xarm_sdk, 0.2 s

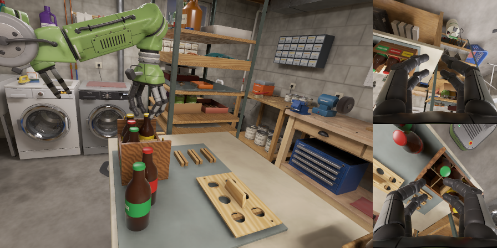R 617 -94 245, 0 1 -100, -71 71 1, 33, tips 18 -25 146, 18 24 147, -18 25 147, -18 -24 146. L 341 188 240, 44 0 -90, -21 97 -10, 23, tips 19 20 146, 18 -20 147, -18 -20 146, -18 20 146. Base. Camera 505 -670 431, 38 86 -34, 93 -36 11
right.set_servo_cartesian([617.0, -93.9, 245.4, 179.5, 0.5, -135.0])
right.set_gripper_position(225)
right.move_thumb(18.3, -25.0, 146.4)
right.move_index(18.4, 24.4, 146.5)
right.move_middle(-18.4, 24.8, 146.6)
right.move_ring(-18.4, -24.2, 146.3)
left.set_servo_cartesian([340.9, 188.3, 240.0, -173.4, 25.2, -164.8])
left.set_gripper_position(155)
left.move_thumb(18.6, 19.5, 146.2)
left.move_index(18.4, -19.5, 146.6)
left.move_middle(-18.4, -19.5, 146.3)
left.move_ring(-18.4, 19.7, 146.5)
base.move(0.0, 0.0, 0.0)

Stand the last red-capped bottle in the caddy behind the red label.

right.set_servo_cartesian([609.5, -146.1, 236.7, 179.5, -0.1, -135.0])
right.set_gripper_position(228)
right.move_thumb(18.5, -25.5, 146.7)
right.move_index(18.4, 24.3, 146.6)
right.move_middle(-18.4, 24.7, 146.6)
right.move_ring(-18.4, -23.4, 146.7)
left.set_servo_cartesian([341.0, 188.4, 240.1, -173.4, 25.3, -164.8])
left.set_gripper_position(157)
left.move_thumb(18.7, 20.0, 146.2)
left.move_index(18.4, -19.3, 146.5)
left.move_middle(-18.4, -19.7, 146.3)
left.move_ring(-18.4, 19.8, 146.4)
